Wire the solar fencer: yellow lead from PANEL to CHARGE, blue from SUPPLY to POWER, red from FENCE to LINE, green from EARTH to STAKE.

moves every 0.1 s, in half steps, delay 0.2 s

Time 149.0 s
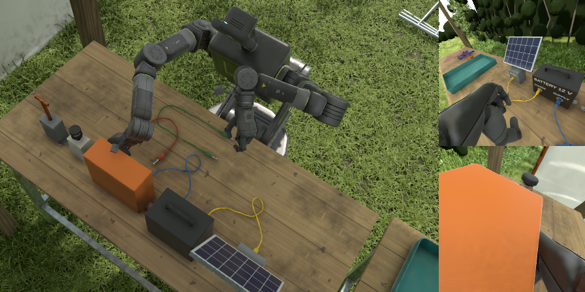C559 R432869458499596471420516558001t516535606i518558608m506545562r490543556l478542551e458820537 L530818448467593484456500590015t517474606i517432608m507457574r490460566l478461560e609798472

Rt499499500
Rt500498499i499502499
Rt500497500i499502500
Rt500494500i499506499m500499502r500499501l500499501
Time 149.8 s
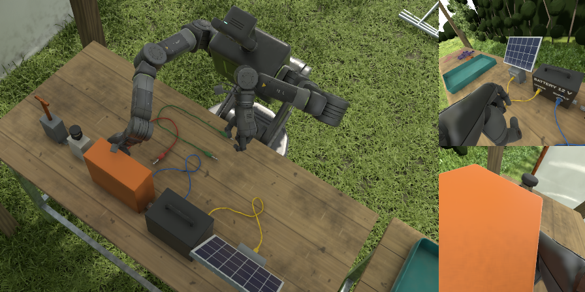C559 R432868459499596472421516558012t515527606i517565608m506544565r490542557l478541551e458820537 L530818449467593484457500590015t517474606i517432608m507457574r490460566l478461560e609798472

R505482511t501501500m500499505l501498503 L516498495
R508464521r500501503 L532498487
R513448529m500500502r500500502l500500502 L548496479
R535444537499502506500 L559496473
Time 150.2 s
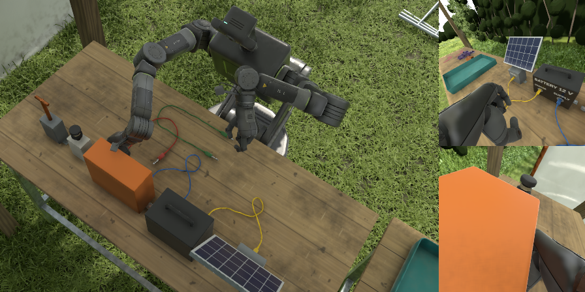C559 R432867459499596472421516558015t517525606i517568607m506544572r490540564l479539557e458819537 L531818448467593484457500590015t517474606i517432608m507457574r490460566l478461560e610799472

R568456542499504510500 L564498470
R596472542499506514500l500501501 L556500473e548522501
R609486539499508517500 L542500481
R613498534500508519500 L524498490500500500500
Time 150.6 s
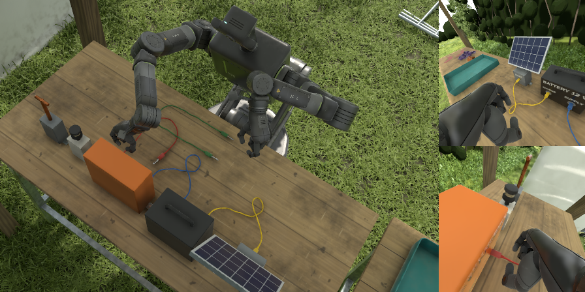C559 R439858466495596471421514559015t517526606i517568607m506544574r490540566l479538559e456811543 L542818443467593484457500590015t517474606i517432608m507457574r490460566l478461560e620803472

R610512531499508517500e548476479
R598528522499506514500e558476476
R576544512502504511500e553490472
R550548505501502506500e536508471
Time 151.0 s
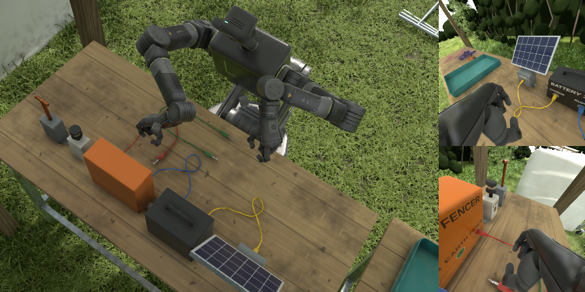C559 R461857472482594471423505563015t517526606i517568607m506544574r490540566l478539559e462805543 L548818440466593484457500590015t517474606i517432608m507457574r490460566l478461560e625806472

R528542499
R512524500
R503508501
R501500502
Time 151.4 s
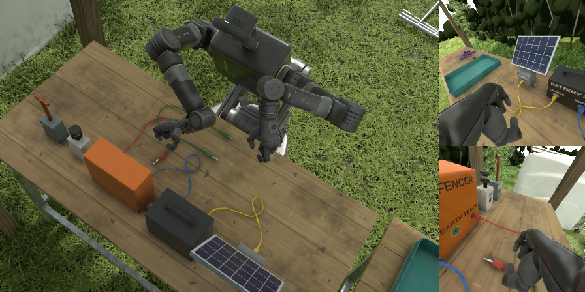C559 R472866473475593471424500565015t517526606i517568607m506544574r490540566l478539559e470804538 L548818439467593484457500590015t517474606i517432608m507457574r490460566l478461560e625805472

hold
hold
hold
R498506501
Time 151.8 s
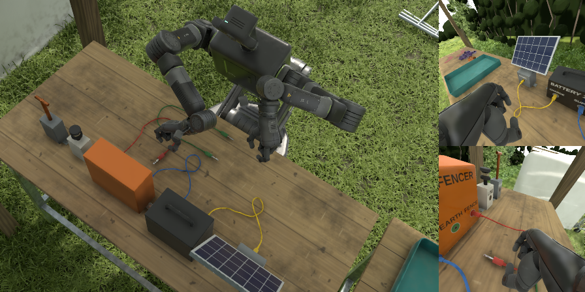C559 R473867473476593471424500565015t517526606i517568607m506544574r490540566l479539559e470805538 L548818440467593484457500590015t517474606i517432608m507457574r490460566l478461560e625805472

R496516498
R493530493e493528485
R490538487e486546478
R487544487
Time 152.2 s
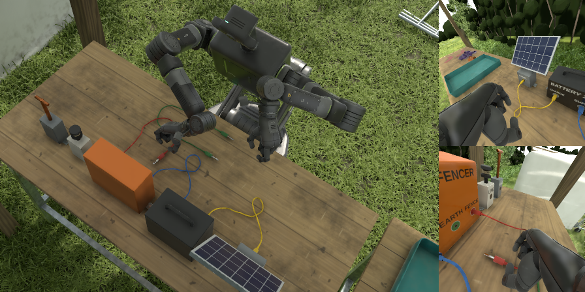C559 R472869473476593471424500565015t517526606i517568607m506544574r490540566l479539559e470806537 L548818440467593484457500590015t517474606i517432608m507457574r490460566l478461560e625805472

R485542488e487544482
R490534492
R493524497
R497510499
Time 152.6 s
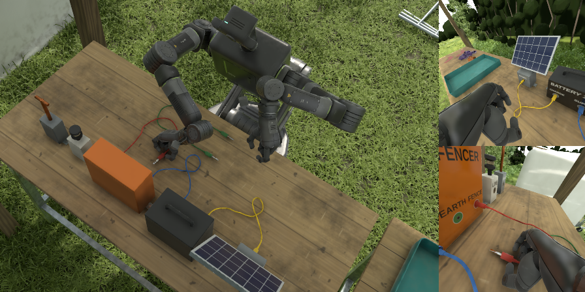C559 R470879469476593472424500565015t517526606i517568607m506544574r490540566l479539559e467816533 L548818440467593484457500590015t517474606i517432608m507457574r490460566l478461560e625805472

R498502501
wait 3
R499496503t500503500i500498500
R498494501501502502500t500505500i500495500
hold
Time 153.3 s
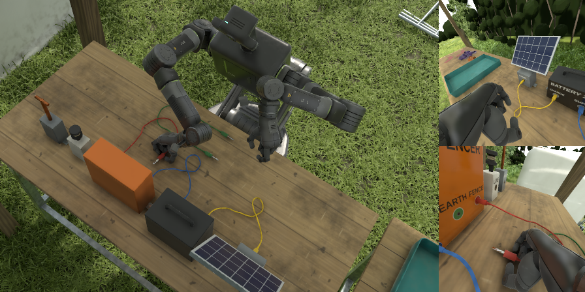C559 R470881469476593471424500565015t517526606i517568607m506544574r490540566l479539559e467817533 L548818440467593484457500590015t517474606i517432608m507457574r490460566l478461560e625805472

Ri500495500
Rt500502500i500495500
Ri500495500
Rt500502500i500495500
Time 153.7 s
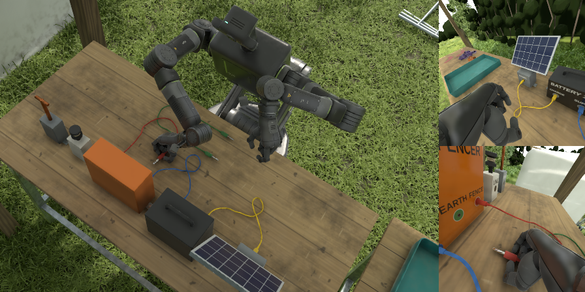C559 R469880469475593472424499565007t517531606i518563608m506544574r490540566l479539559e467817532 L548818440467593484457500590015t517474606i517432608m507457574r490460566l478461560e625805472

Rt500503500i500495500
Rt501503498i501496498
R499496503t502513493i503488492m500500497r500500498l500500498
R499486503t503521487i505481486r500500497l501500497
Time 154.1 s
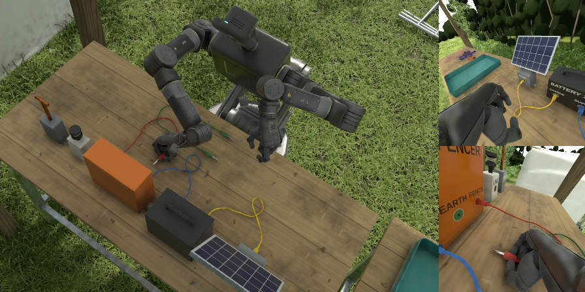C559 R469880469475593472424499565004t517532607i518558608m506544574r490540566l479539559e467817532 L548818440467593484457500590015t517474606i517432608m507457574r490460566l478461560e625805472

R499470503t503523485i503479484m500500497
R497448507t504525485i502477484m500500497r500500497l501501497 L500496504
R493432511499500498500m500500497r500500497
R478418525496498498500i505477483m500500497l500500498
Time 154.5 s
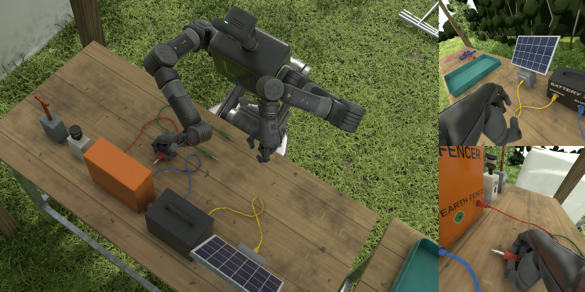C559 R469878469475593472424499565002t517534606i519557607m506544571r490540563l479539557e467816533 L548818439467593484457500590015t517474606i517432608m507457574r490460566l478461560e625805472

R461414540496498498500t503524484i505477482m500500497r500500497l500500498e477436559
R442420555497496495500e467434572
R432434565496496493500m500500497r500501497l500501498
R421450570496496493500
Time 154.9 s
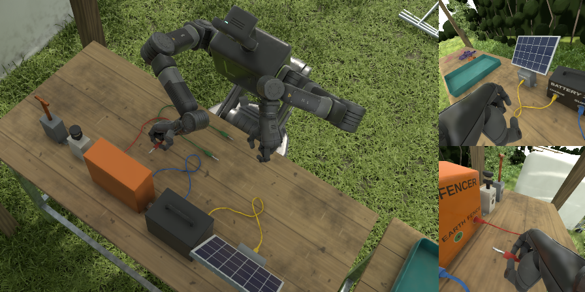C559 R464861474477592470423502564001t518534606i518557608m507544567r490540560l479540554e463802544 L548818440467593484457500590015t517474606i517432608m507457574r490460566l478461560e625805472

R415466571496496493500m500500497l500501498
R409486566494496494500m500501498r500501499
R405506559494496494500
R401528545497496495500
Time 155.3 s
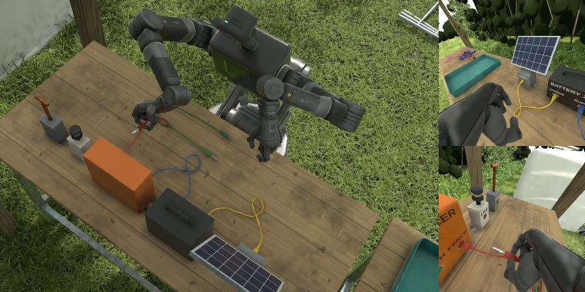C559 R450852486482593467422507562001t518535606i518557608m507544564r490541557l478541552e452799558 L548818440467593484457500590015t517474606i517432608m507457574r490460566l478461560e625805472

R400544529496496493500r499501499l500501500
R403558515496496493500
R411560504494496494500
R423550489
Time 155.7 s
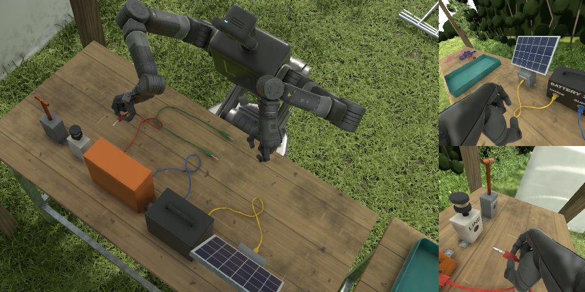C559 R431857495487592463420513559001t518535606i518557608m507545563r490542557l478541551e439804573 L548818440466593484457500590015t517474606i517432608m507457574r490460566l478461560e625805472

R437534478497498499500
R458516474
R475504475
R487496482
